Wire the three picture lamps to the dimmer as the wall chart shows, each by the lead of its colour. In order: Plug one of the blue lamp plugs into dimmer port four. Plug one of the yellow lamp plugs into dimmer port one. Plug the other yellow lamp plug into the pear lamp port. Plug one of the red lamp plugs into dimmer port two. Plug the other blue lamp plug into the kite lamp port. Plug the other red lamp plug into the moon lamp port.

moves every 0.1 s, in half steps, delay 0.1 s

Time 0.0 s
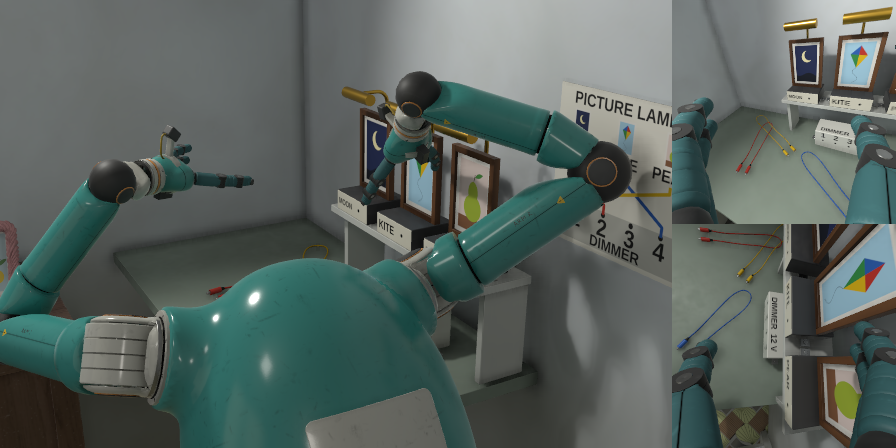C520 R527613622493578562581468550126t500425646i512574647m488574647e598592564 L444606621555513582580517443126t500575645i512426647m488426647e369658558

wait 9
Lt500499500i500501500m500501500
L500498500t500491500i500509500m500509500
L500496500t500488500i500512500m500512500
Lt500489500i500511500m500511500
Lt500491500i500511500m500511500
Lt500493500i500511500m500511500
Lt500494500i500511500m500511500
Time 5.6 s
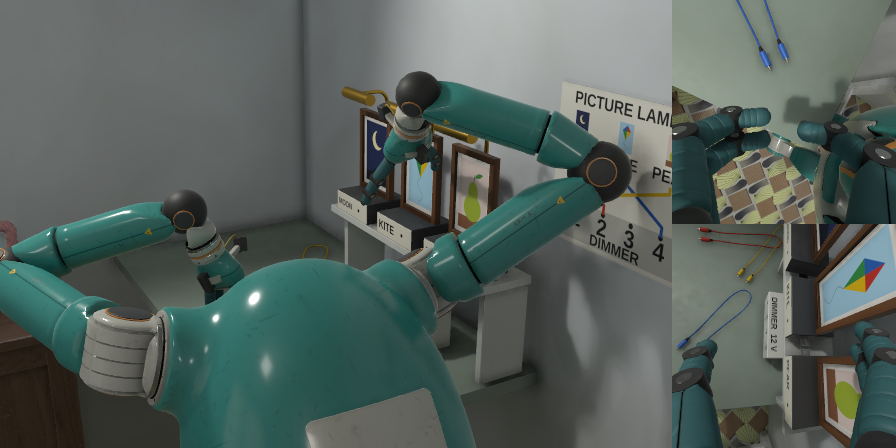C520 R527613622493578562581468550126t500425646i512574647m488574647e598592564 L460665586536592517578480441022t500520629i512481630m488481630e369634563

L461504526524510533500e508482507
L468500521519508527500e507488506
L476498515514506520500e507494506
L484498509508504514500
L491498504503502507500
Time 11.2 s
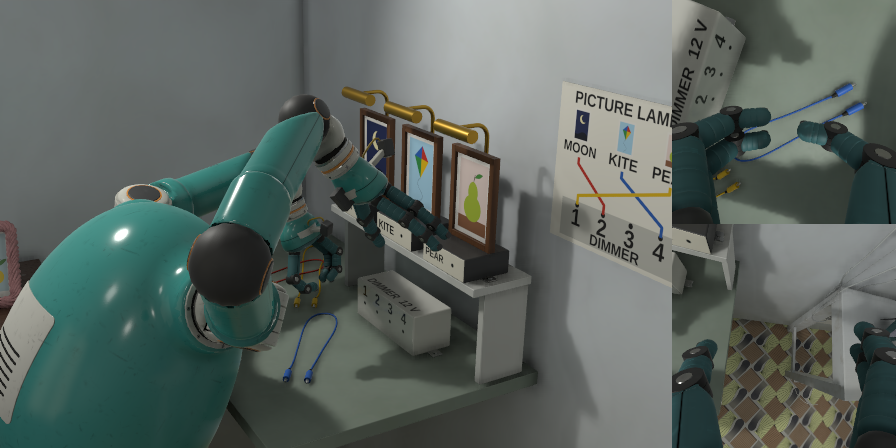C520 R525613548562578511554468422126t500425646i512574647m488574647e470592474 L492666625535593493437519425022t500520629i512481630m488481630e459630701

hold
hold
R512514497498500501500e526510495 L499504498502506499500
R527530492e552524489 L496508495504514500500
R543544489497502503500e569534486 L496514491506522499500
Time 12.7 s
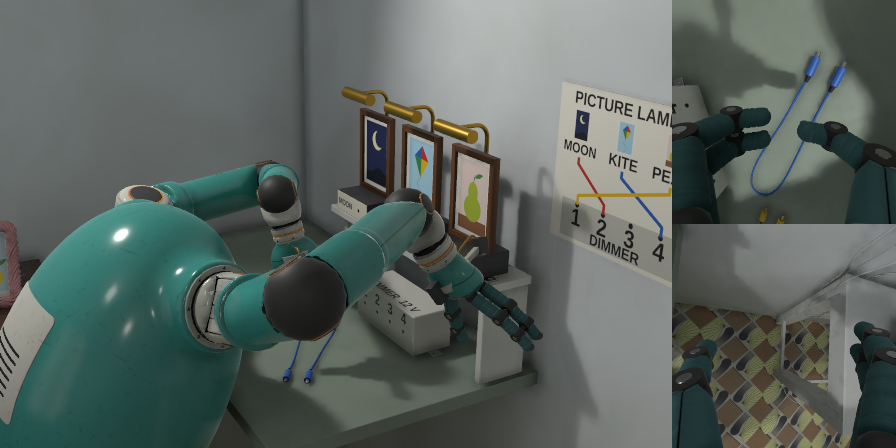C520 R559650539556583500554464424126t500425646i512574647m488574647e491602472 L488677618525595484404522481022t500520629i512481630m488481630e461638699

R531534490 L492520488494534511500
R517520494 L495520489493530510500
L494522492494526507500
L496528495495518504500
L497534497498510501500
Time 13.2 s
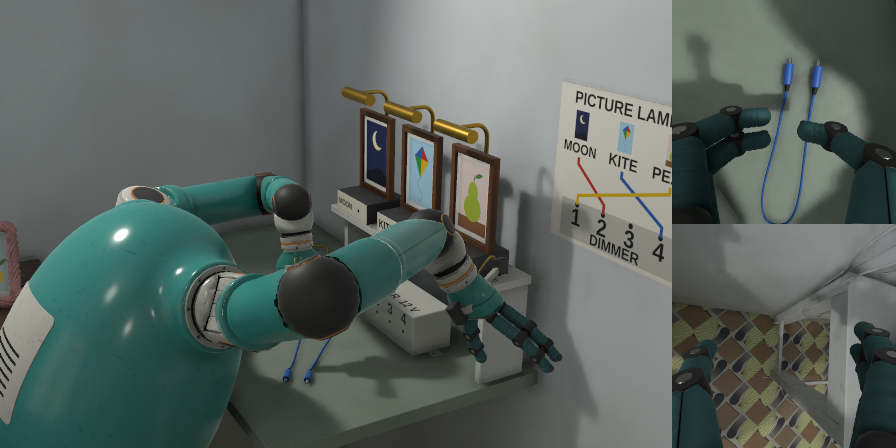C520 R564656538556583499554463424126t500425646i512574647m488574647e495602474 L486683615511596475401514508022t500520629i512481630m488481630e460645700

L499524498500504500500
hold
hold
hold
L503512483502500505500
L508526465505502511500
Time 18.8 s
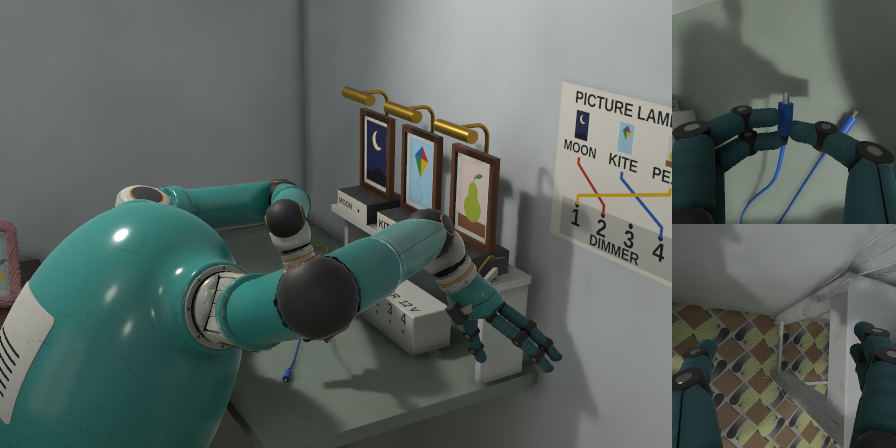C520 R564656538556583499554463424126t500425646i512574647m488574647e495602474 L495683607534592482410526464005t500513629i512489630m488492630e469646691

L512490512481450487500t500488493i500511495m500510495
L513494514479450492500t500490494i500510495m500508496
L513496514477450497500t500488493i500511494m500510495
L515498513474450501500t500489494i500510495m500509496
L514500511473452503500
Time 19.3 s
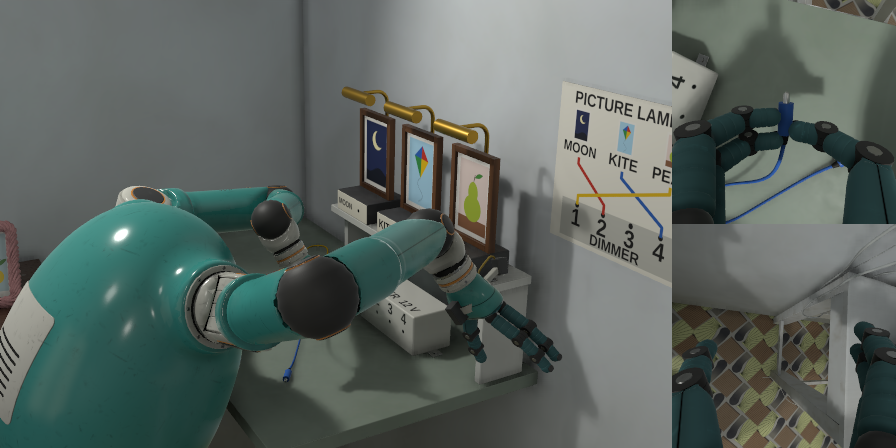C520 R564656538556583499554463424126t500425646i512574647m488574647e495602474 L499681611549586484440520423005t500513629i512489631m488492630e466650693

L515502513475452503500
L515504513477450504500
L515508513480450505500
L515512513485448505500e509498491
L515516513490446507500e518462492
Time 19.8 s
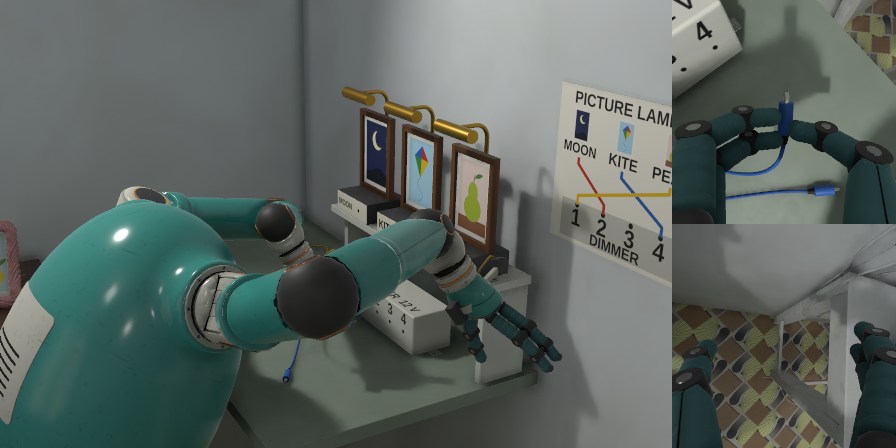C520 R564656538556583499554463424126t500425646i512574647m488574647e495602474 L503682615553584489482499402005t500513630i512489631m488492631e465657692

L516522510496446506500t500488492i500511494m500510494e527440483
L516526510501446506500t500486491i500512493m500511493e533434472
L521532512503446507500t500485490i500513492m500512493e534436465
L527534516504448509500t500484490i500514492e529440467
L539534522501462513500e514458483
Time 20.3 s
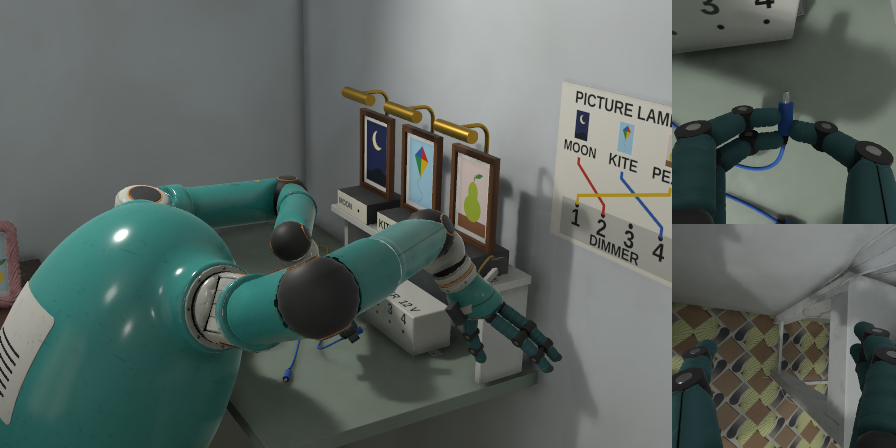C520 R564656538556583499554463424126t500425646i512574647m488574647e495602474 L508690619547587514533498406005t500513630i512489631m488492631e472643686

L547532527497476517500e500488500
L545524526492488517500
L536516521493498514500t500486490i500513492
L520510511495502509500t500488493i500511494m500509495
hold
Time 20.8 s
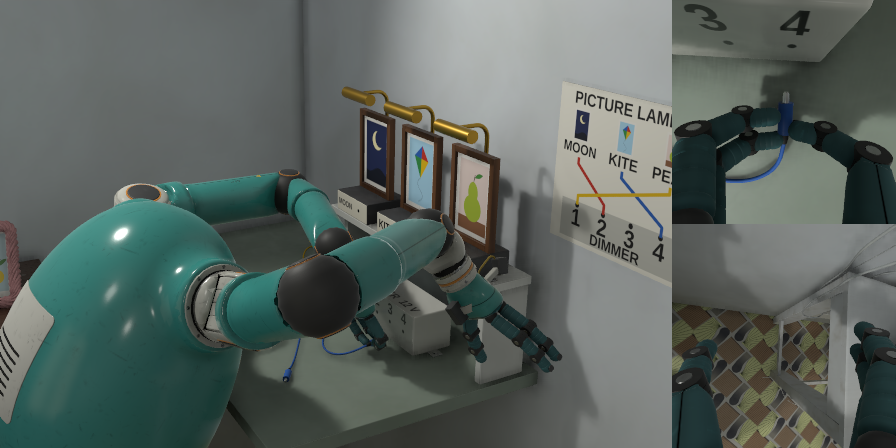C520 R564656538556583499554463424126t500425646i512574647m488574647e495602474 L518696625532593518547501412004t500512630i512489631m488492631e473639685

L500500500499500498500
hold
hold
L500498500501500502500
L505496502497500508500
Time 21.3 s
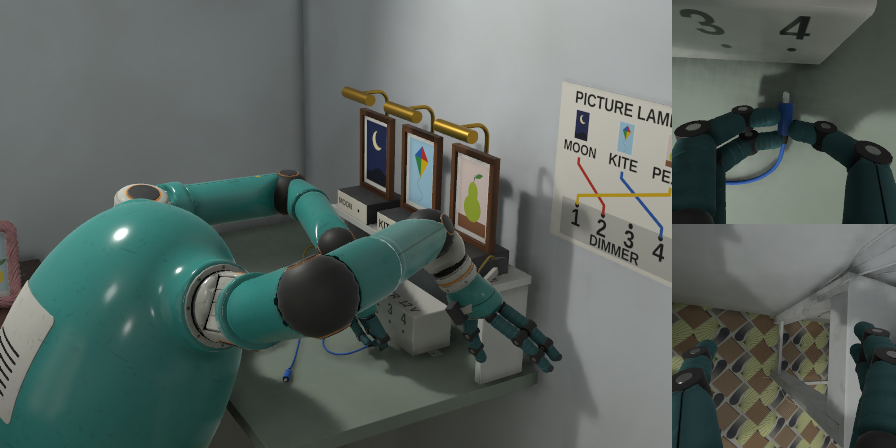C520 R564656538556583499554463424126t500425646i512574647m488574647e495602474 L518697625532593517547500412005t500512630i512489632m488492631e473639685

L511492504494500511500
L513490505493500514500
L513490505491500515500
L513490505491500515500
L513492505492500512500
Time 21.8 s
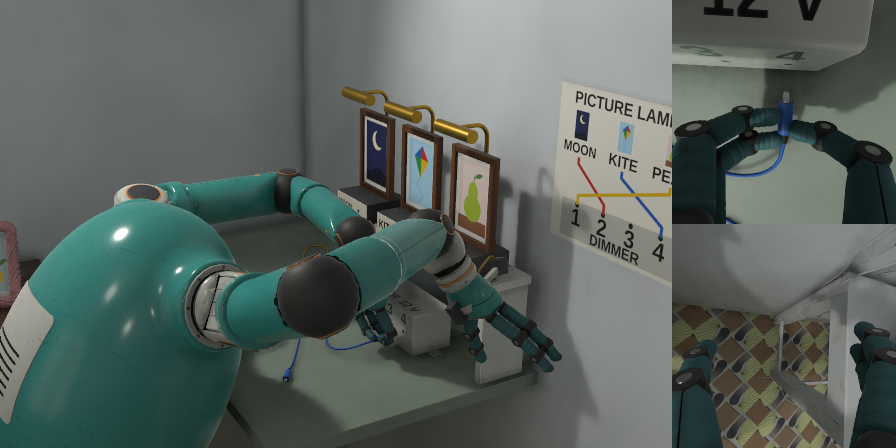C520 R564656538556583499554463424126t500425646i512574647m488574647e495602474 L521694626520597511547500412005t500512630i512489632m488492631e473639685

L513496505497502508500
L511498506
L512498508500500500500
L512500508
L512500508
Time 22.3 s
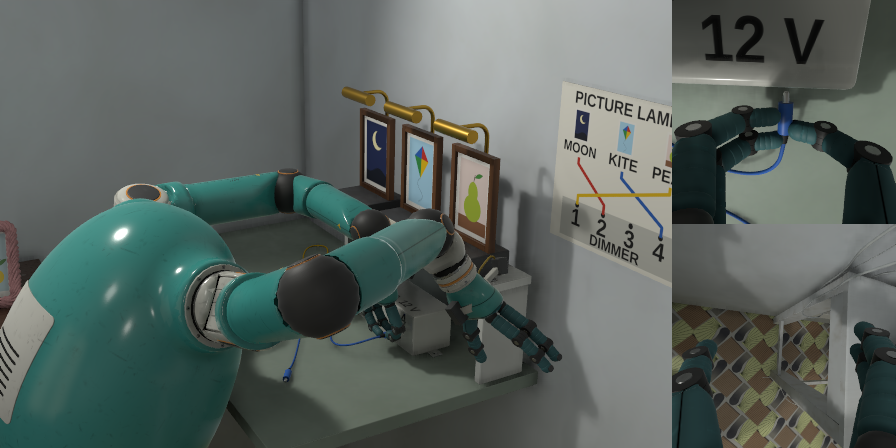C520 R564656538556583499554463424126t500425646i512574647m488574647e495602474 L524693628515598509547500412005t500512630i512489632m488492631e473638685

L511500506
L511500506
L512500508t500487491i500512493m500510494
L514500507t500486490i500513492m500512493
L514500507t500485489i500514491m500513492
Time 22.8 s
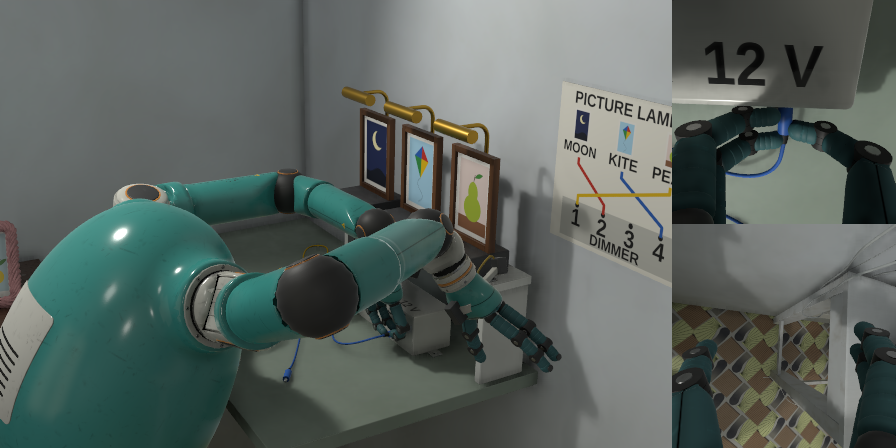C520 R564656538556583499554463424126t500425646i512574647m488574647e495602474 L526694629515599508546501411005t500512630i512489632m488492631e473638685

L515500509t500484489
L515500509
L515500509
L512498508
L515498509
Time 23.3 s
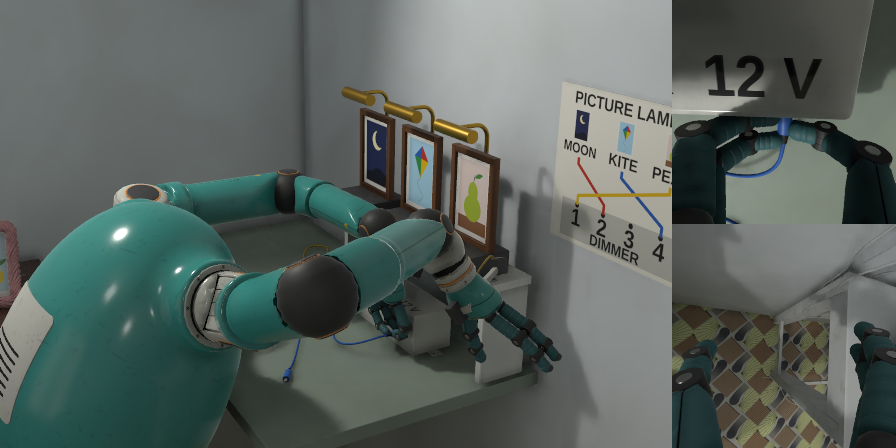C520 R564656538556583499554463424126t500425646i512574647m488574647e495602474 L527694629515599508546501411005t500512630i512489631m488492631e473638685

hold
L518498510
hold
L518498511
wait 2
L511498506
L503498503
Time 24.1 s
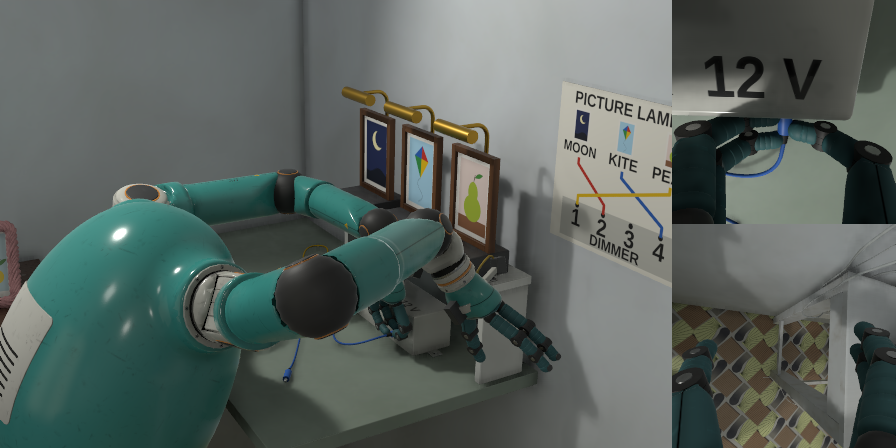C520 R564656538556583499554463424126t500425646i512574647m488574647e495602474 L527694629515599508546501411005t500512630i512489631m488492631e473639684

L500498500
L497498499
hold
L497498499
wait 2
L500500500
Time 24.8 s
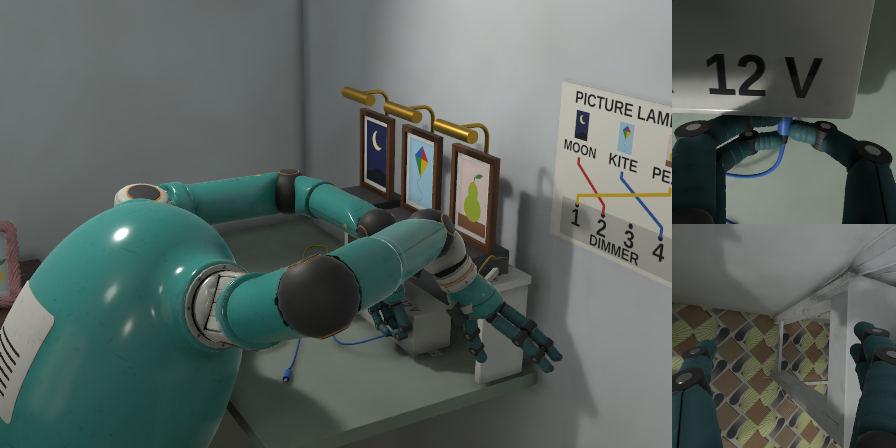C520 R565656538556583499554463424126t500425646i512574647m488574647e495602474 L527694629515598509547500412005t500512630i512489631m488492631e473638685

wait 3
Lt500485489i500513492m500512492
Lt500492494i500506495m500504496
Lt500503499i500497498m500494499
Lt500508499i500492499m500489499
Lt500509500i500491500m500489500
Li500493501
Lt500502500i500497501m500497501
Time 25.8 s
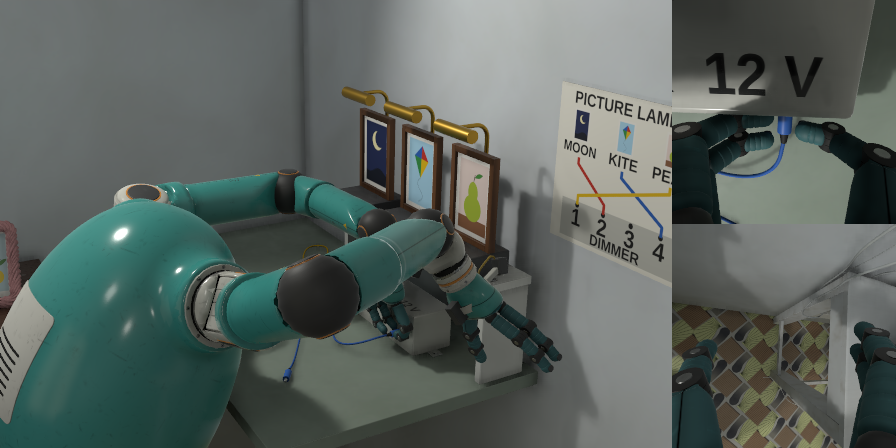C520 R564656538556583499554463424126t500425646i512574647m488574647e495602474 L527694629515598509547500412020t500520630i512482630m488482630e473638685

hold
L497498499
L494494496
L487490491
L476484487
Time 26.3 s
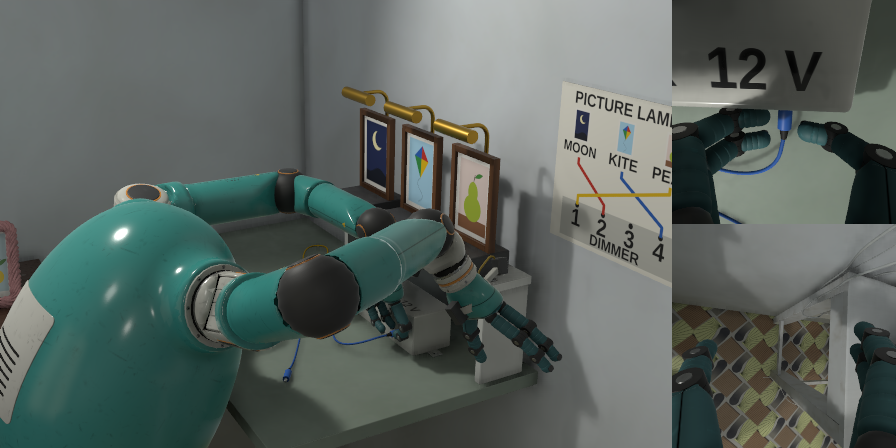C520 R564656538556583499554463424126t500425646i512574647m488574647e495602474 L526693629515598509547500412023t500520629i512480631m488481631e473638685

L467476484
L455464479
L439462482499510498500
L426462501499528492500
L420466521501544488500
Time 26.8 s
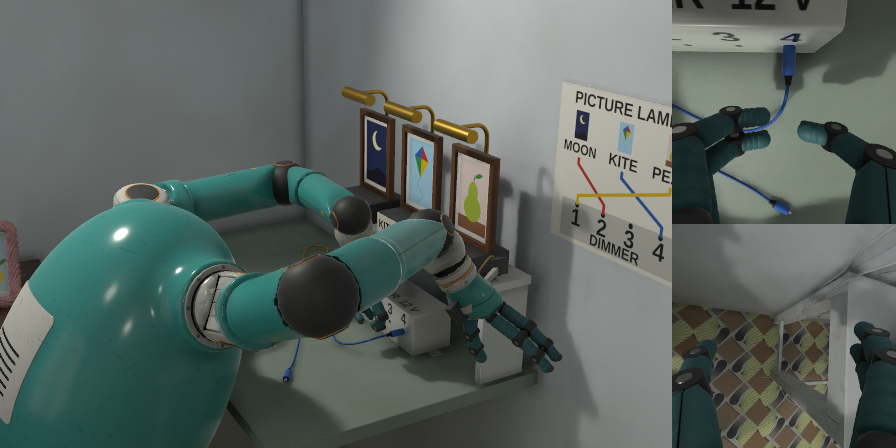C520 R564656538556583499554463424126t500425646i512574647m488574647e495602474 L514685624518598507541499409023t500520629i512480631m488481631e472634687

L424474535502552486500
L432480544505554487500
L439486550509554491500
L444490552512554497500
L452494555513552501500
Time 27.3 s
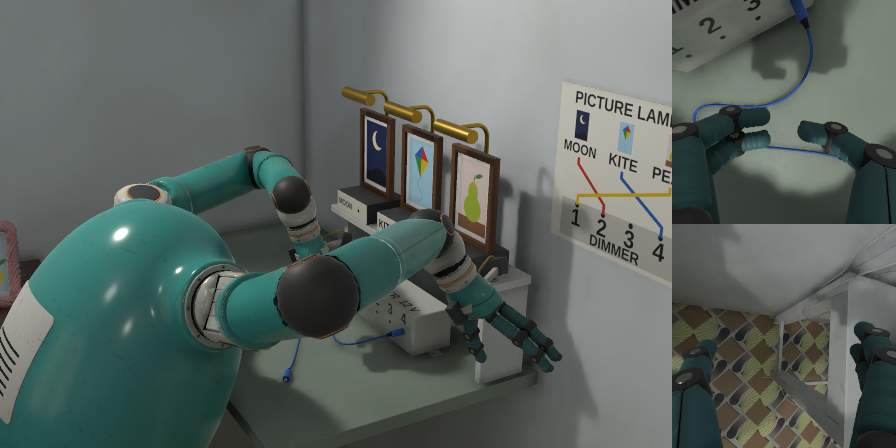C520 R564656538556583499554463424126t500425646i512574647m488574647e495602474 L495678635531595500493502400023t500520629i512480631m488481631e455631705

L459496556518552505500
L463496559519552509500
L467498559518552511500
L467500559517552512500e434484523
L471502562517552512500e436484518
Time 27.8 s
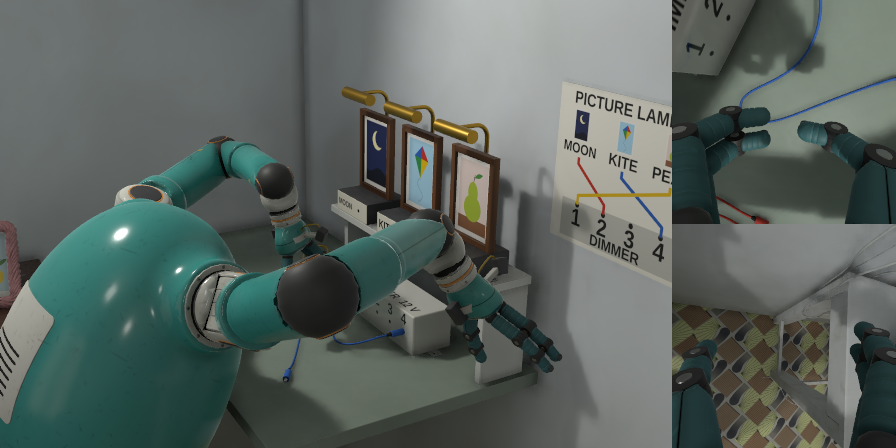C520 R564656538556583499554463424126t500425646i512574647m488574647e495602474 L484677651526597501446515417023t500520629i512480631m488481631e435628715

L477502565514554511500
L483502569511554510500
L490502575508554507500
L499504580502556505500
L508506586498556501500
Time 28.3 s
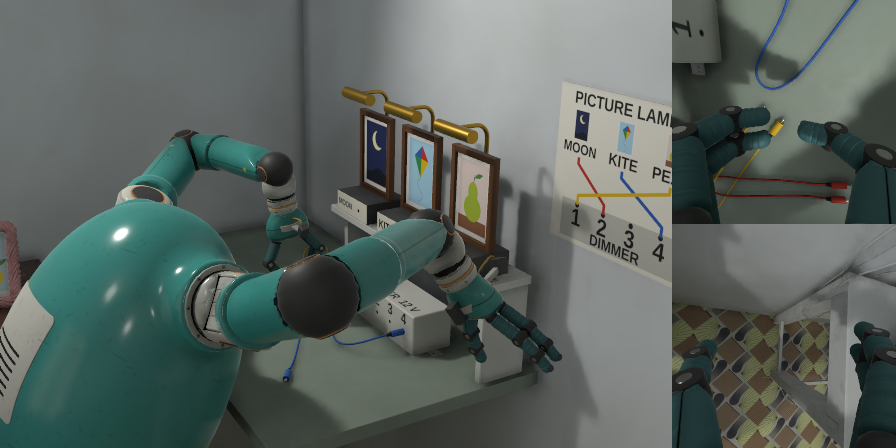C520 R564656538556583499554463424126t500425646i512574647m488574647e495602474 L479678670518598500412516456023t500520629i512480631m488481631e415626720

L515508586497554497500
L515510577498550495500
L513516562498540495500
L509528540498526496500
L505530520499512498500
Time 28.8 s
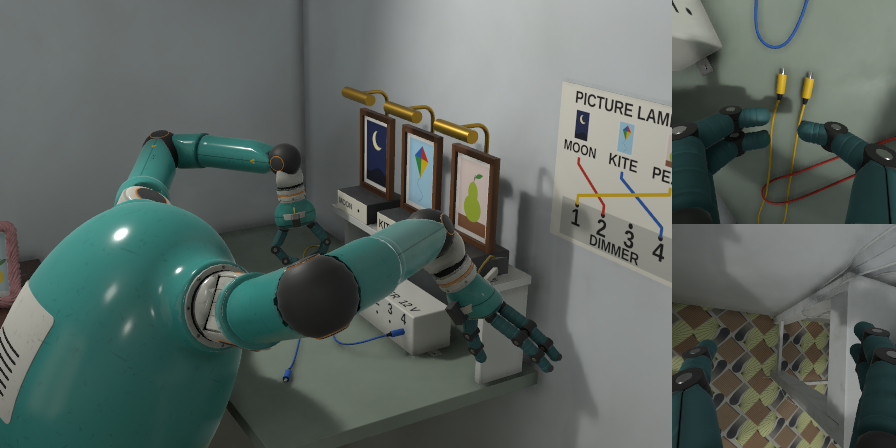C520 R564656538556583499554463424126t500425646i512574647m488574647e495602474 L482682690518598490402518497023t500520629i512480631m488481631e401626721

L501516506
L501504502
L500500500
hold
L503506497499500503500
L513520485494498507500e531512501
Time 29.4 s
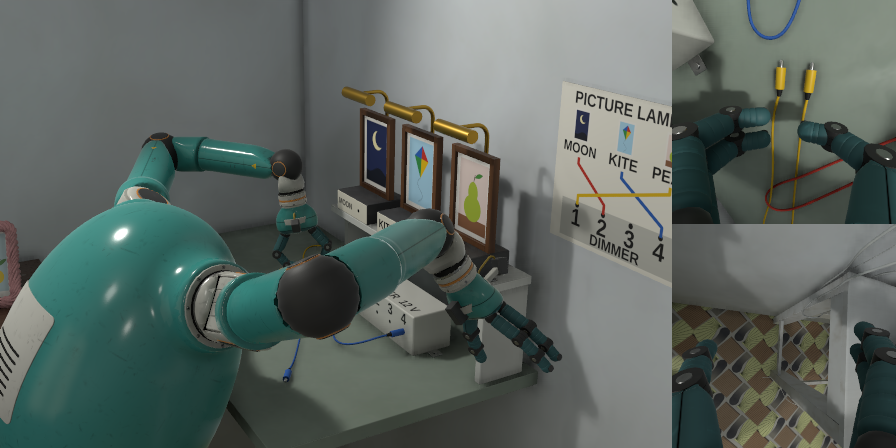C520 R564656538556583499554463424126t500425646i512574647m488574647e495602474 L483685692518598489402519500023t500520629i512480631m488481631e400628721

L522536477491494513500e546520503
L526550471490492516500
L524552471489494514500
L515546480493496510500
L506534493497498503500
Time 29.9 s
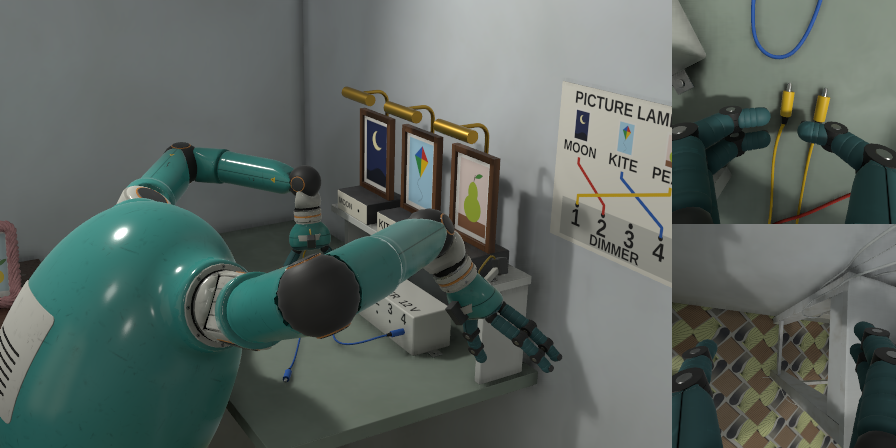C520 R565656538556583499554463424126t500425646i512574647m488574647e495601474 L488695686508598481400507495023t500520629i512480631m488481631e412635721

L501524497
L504518498500500500500
L509510500
L516506501
L519504502
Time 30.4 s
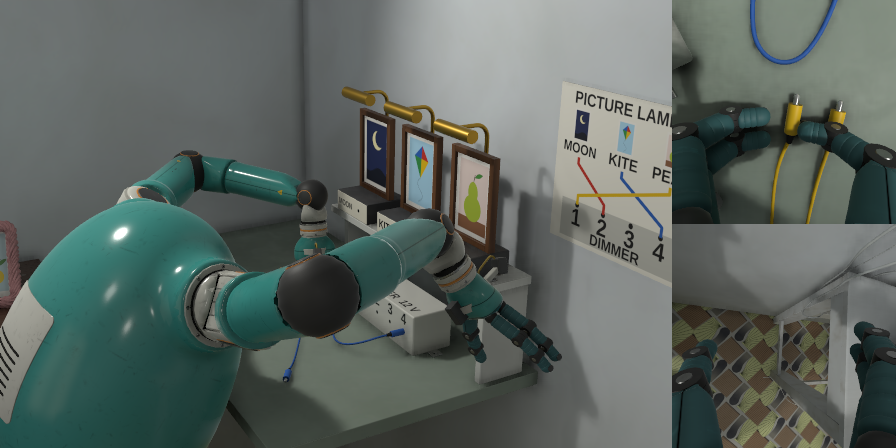C520 R564656538556583499554463424126t500425646i512574647m488574647e495601474 L490701685506598480400505494023t500520629i512480631m488481631e415638721

L514504502
L507506501
L502508499
L500508500
L500508500
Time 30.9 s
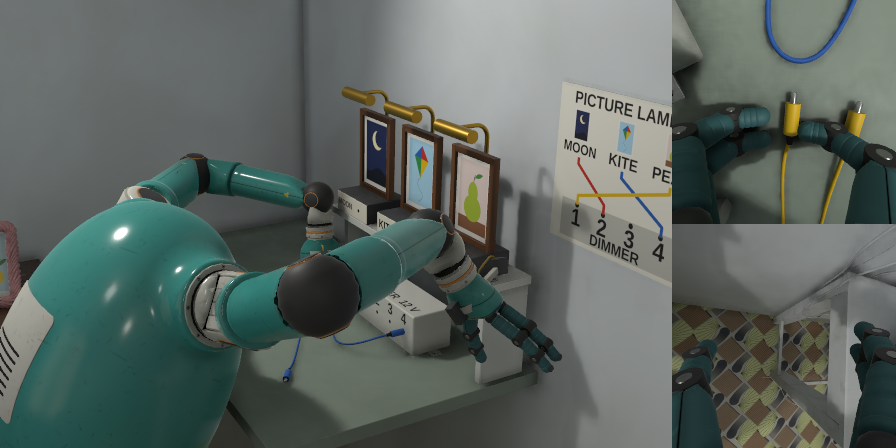C520 R564656538556583499554463424126t500425646i512574647m488574647e495601474 L493703685506598480400505494023t500520629i512480631m488481630e418640721

hold
hold
Lt500496500i500503499m500501501
Lt500494500i500505499m500504501
Li500505500
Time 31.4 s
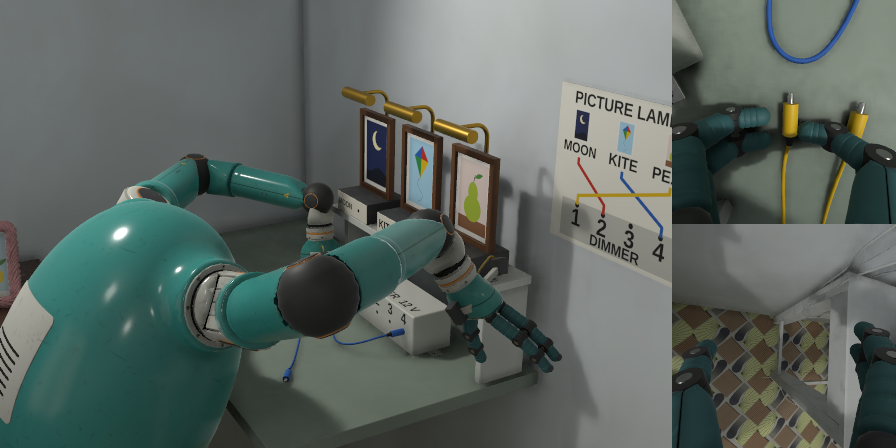C520 R564656538556583499554463424126t500425646i512574647m488574647e495601474 L493703685507598480400506494021t500520629i512481631m488482630e418640721

Lt500496500i500505500m500504501
Li500505500m500504501
Lt500498500i500505500
Lt500502500i500499500m500503501
Li500499500m500503501
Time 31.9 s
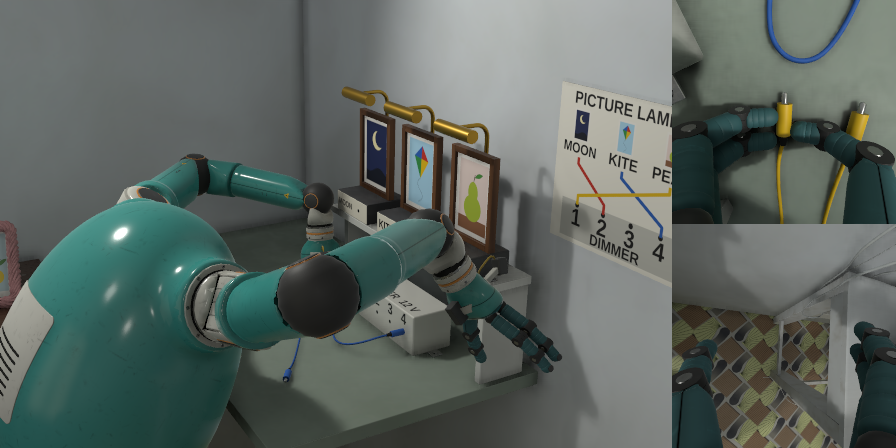C520 R564656538556583499554463424126t500425646i512574647m488574647e495601474 L493703685507598480400506494010t500514629i512487631m488487629e418640721

Lm500503501
Lm500503502
Lm500503502
Lm500503502
Lt500498500i500501500m500499501
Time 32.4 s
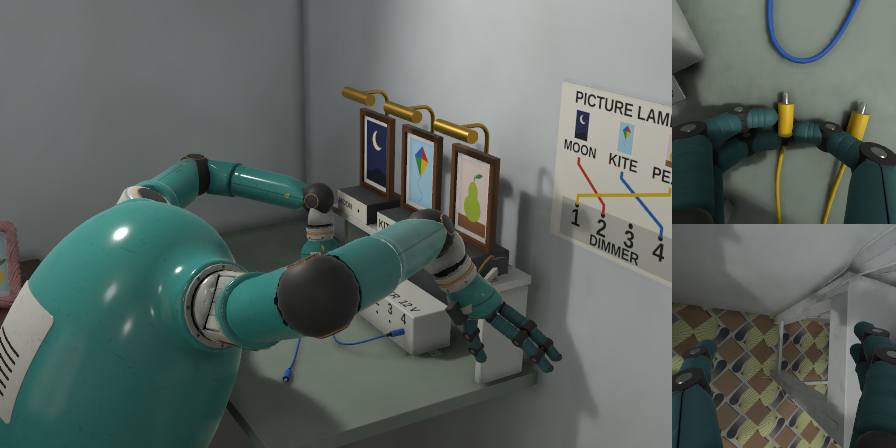C520 R564656538556583499554463424126t500425646i512574647m488574647e495601474 L493703685507598480400506494010t500516629i512487631m488491629e418640721

Lt500492496i500506497m500503498
Lt500487493i500510495m500507496
Lt500486491i500512493m500510494
Lt500487492m500511495
hold
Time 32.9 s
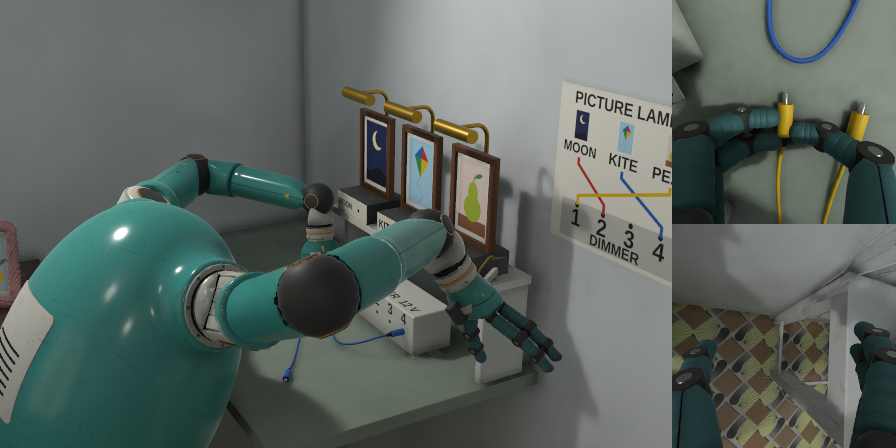C520 R564656538556583499554463424126t500425646i512574647m488574647e495601474 L493703685507598480400506494005t500513628i512489630m488491629e418640721

hold
L492496497t500487492i500512494
L487490495
L482476490t500488493i500511494m500510495
L476464485t500490495i500509496m500508497
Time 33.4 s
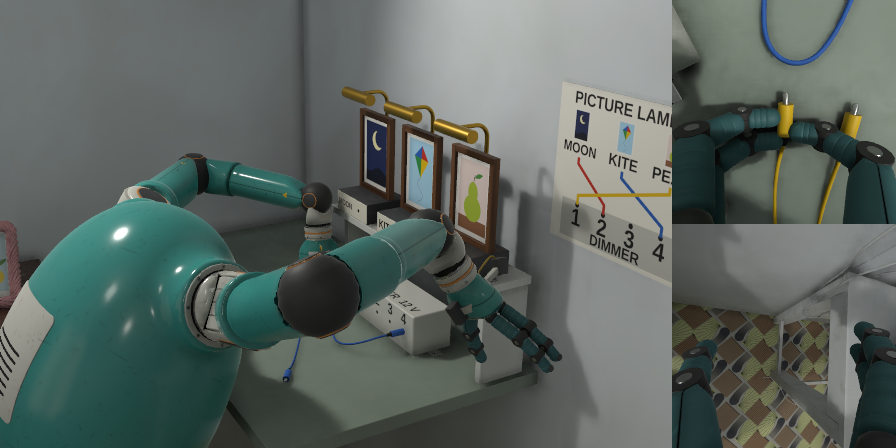C520 R564656538556583499554463424126t500425646i512574647m488574647e495601474 L491702684506598480400505494005t500512628i512489630m488492629e417639721

L466452478503494501500
L460442470505484502500
L459442459510468502500m500509495
L463450453514454502500t500489494i500510495m500510495
L472460453515448500500t500487492i500511494m500511494e516470497
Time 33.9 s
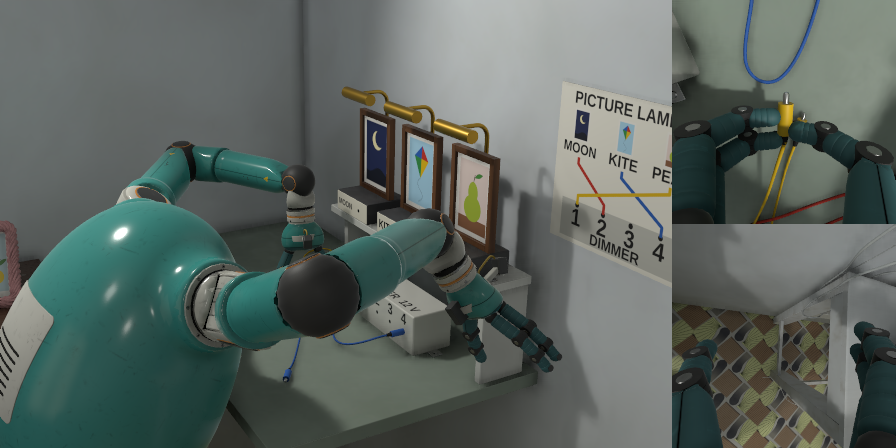C520 R564656538556583499554463424126t500425646i512574647m488574647e495601474 L482689677508599486402505481005t500512629i512489631m488492630e411632721

L481470458514446498500t500486491i500512493m500512493e529478496
L490478463510444498500t500485490i500513492e537486494
L496484467505442496500
L501490469499442494500
L505496472495442494500
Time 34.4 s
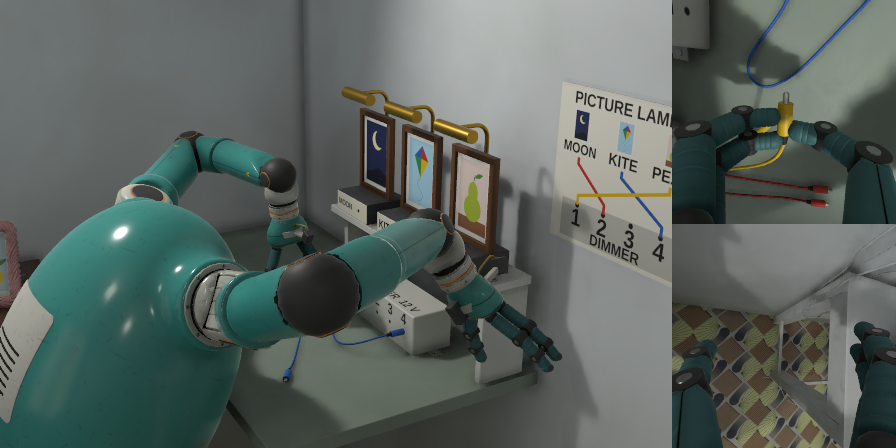C520 R564656538556583499554463424126t500425646i512574647m488574647e495601474 L478681666513599502425512435004t500512629i512489631m488492630e418627720

L510498474493442494500t500487491i500512493
L513500475492444493500t500487492m500511494
L513502476491444491500e527498492
L514506478491444489500
L519510478493446485500t500489494i500510495m500509495
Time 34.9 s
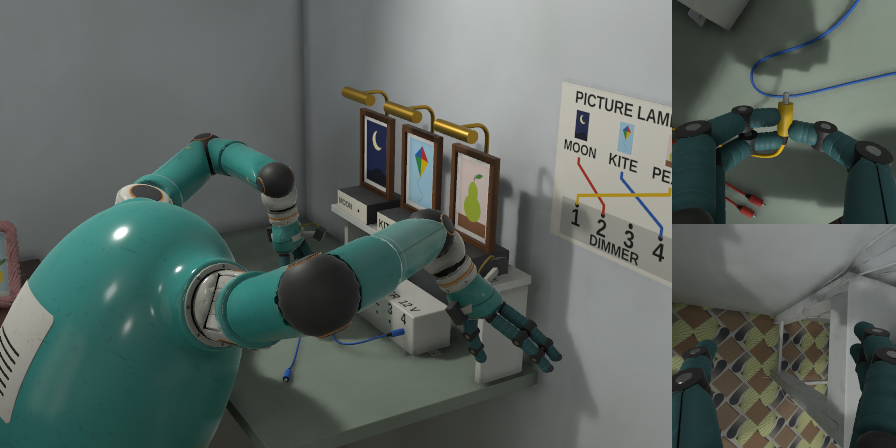C520 R564656538556583499554463424126t500425646i512574647m488574647e495602474 L480681659518598505469510405004t500512629i512489631m488492631e427627718

L522514481496446482500
L524522485499448478500
L526526486499448474500
L533532490498450472500
L541538494497452475500
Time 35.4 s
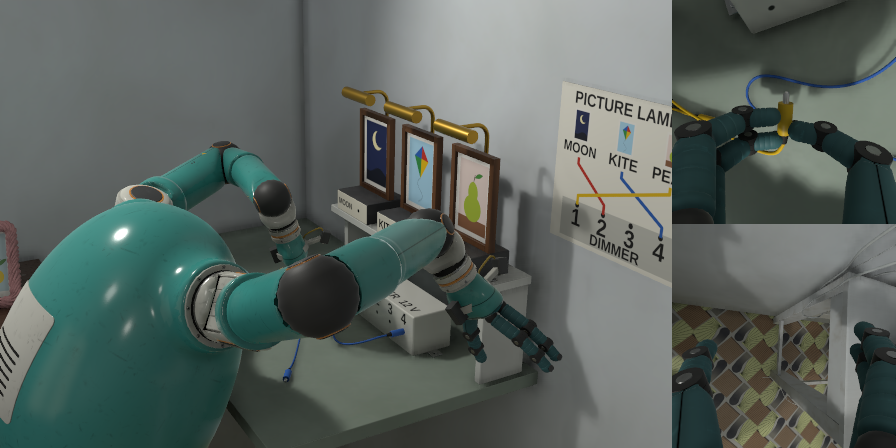C520 R564656538556583499554463424126t500425646i512574647m488574647e495602474 L487685654532594514521507402005t500512629i512489631m488492631e437632715

L551538505494464487500t500488493i500511494m500510495e530532484
L556536516491478500500t500487491i500512493m500511493
L549526522491490509500t500488493i500511494m500510494
R500500500 L537518518492496512500t500487491i500512493m500512493
L520508511t500488492i500511493m500511494
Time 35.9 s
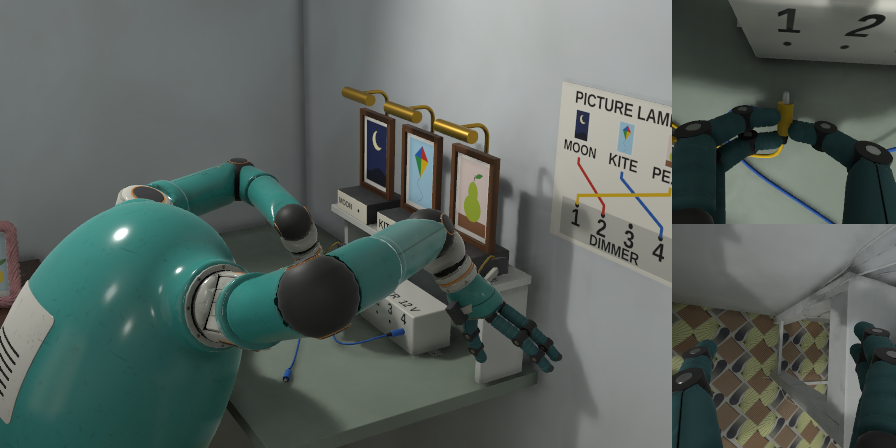C520 R564656538556583499554463424126t500425646i512574647m488574647e495602474 L500695657534592518548500412004t500512629i512489631m488492631e444640712

Lt500489493i500510494m500510495
hold
hold
L503498503498502505500
L508496507494502511500
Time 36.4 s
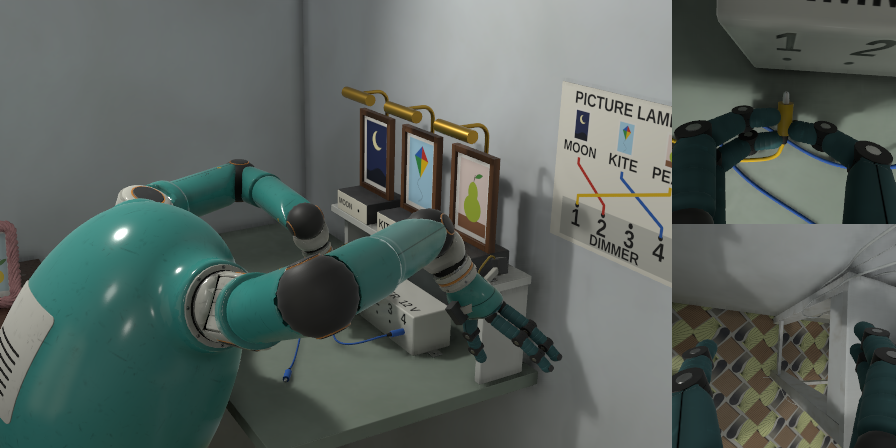C520 R564656538556583499554463424126t500425646i512574647m488574647e495602474 L503696658531593517548500413005t500512629i512489631m488492631e444641712

L510494507492502517500
L510494507491502519500
L510492507490502518500
L510492508490502518500
L512494508493502514500
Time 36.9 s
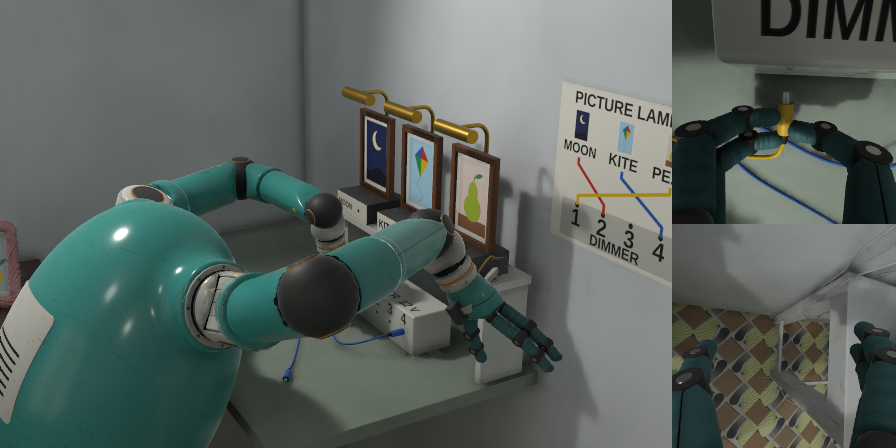C520 R565656538556583499554463424126t500425646i512574647m488574647e495602474 L505695660518598510547500412005t500512629i512489631m488492631e445639711

L513498505496500506500
L511500506
L511500506
L511500506
L511500506
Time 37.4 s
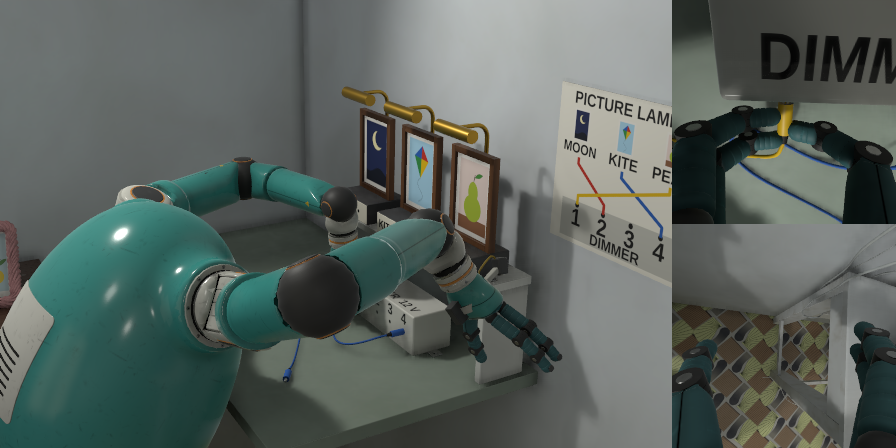C520 R564656538556583499554463424126t500425646i512574647m488574647e495602474 L508694661511599506546500411005t500512629i512489631m488492631e447639710

L512500508t500488492i500511494
L512500508t500487491i500512493m500512493
L512498508t500485490i500513492m500513492
L514498507i500514492
L515498509
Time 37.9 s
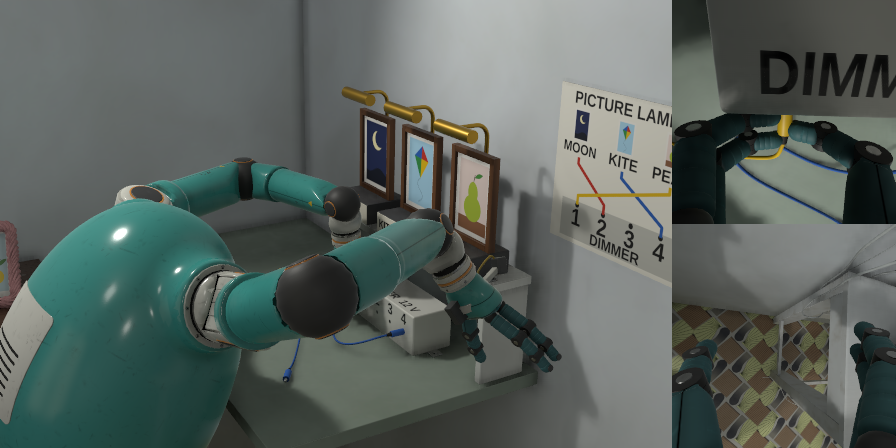C520 R564656538556583499554463424126t500425646i512574647m488574647e495602474 L509694662511599506546500411005t500512630i512489631m488492631e447639710

L515498509
L511500506
L512498508
L515498509
hold
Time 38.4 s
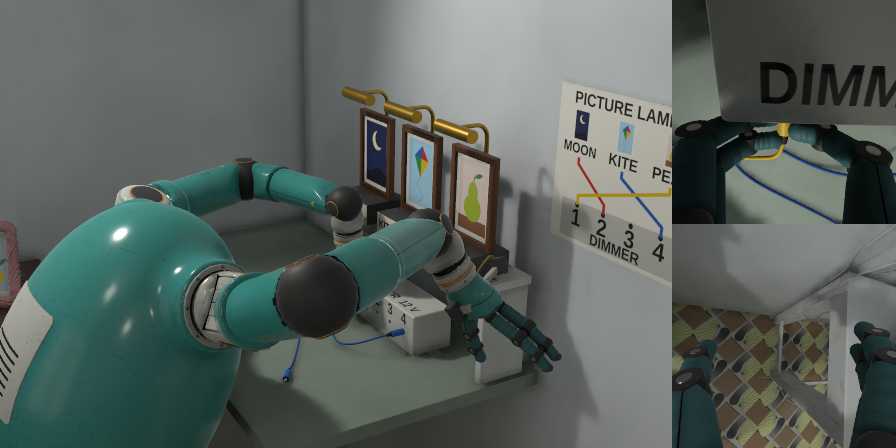C520 R564656538556583499554463424126t500425646i512574647m488574647e495602474 L510694663511599506546500411005t500512630i512489631m488492631e448639710

L516498510
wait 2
L509498505
L503498501
L500498500
L497498499
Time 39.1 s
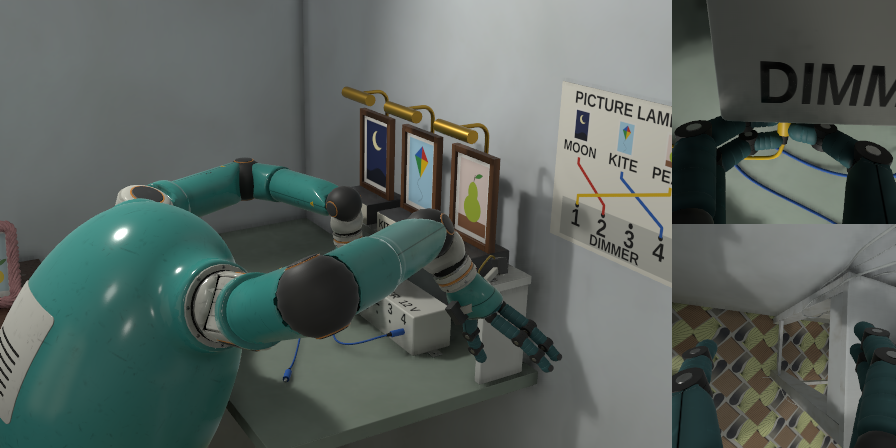C520 R565656538556583499554463424126t500425646i512574647m488574647e495602474 L510694663511599506546500411004t500512630i512489631m488492631e448639710

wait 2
L497500499t500486491i500512493m500511493
Lt500494496i500504496m500502497
Lt500505500i500495498m500493499
Lt500508499i500492499m500489499
Lt500509500i500491500m500489500
